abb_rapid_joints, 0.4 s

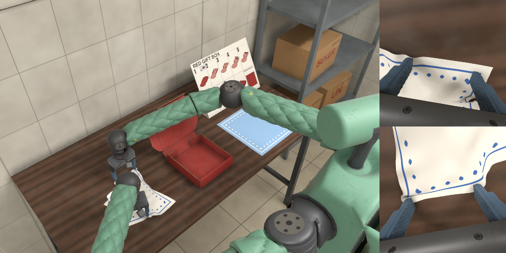R joints 92 -8 -110 59 -78 74 -116, 845 291 13, 0 0 -100, -2 100 0, 91. L joints 74 72 -85 121 80 -83 25, 623 403 28, 0 0 -100, 41 91 0, 89. Torso joints 608. Base. Camera -82 777 1214, 53 -51 -68, -70 -72 0
T_ROB_R: MoveAbsJ [91.6,-7.7,-109.6,59.2,-78.2,73.5,-116.1], vmax, fine, tool0;
T_ROB_R: g_MoveTo 91.2;
T_ROB_L: MoveAbsJ [74.2,72.4,-85.5,120.9,80.0,-83.4,24.9], vmax, fine, tool0;
T_ROB_L: g_MoveTo 88.6;
Set_torso [608.1];
Set_base [0.0,0.0,0.0];

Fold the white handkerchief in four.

T_ROB_R: MoveAbsJ [91.3,-7.7,-109.9,59.2,-78.5,73.2,-116.0], vmax, fine, tool0;
T_ROB_R: g_MoveTo 91.5;
T_ROB_L: MoveAbsJ [73.6,72.6,-85.7,119.8,79.6,-82.5,21.3], vmax, fine, tool0;
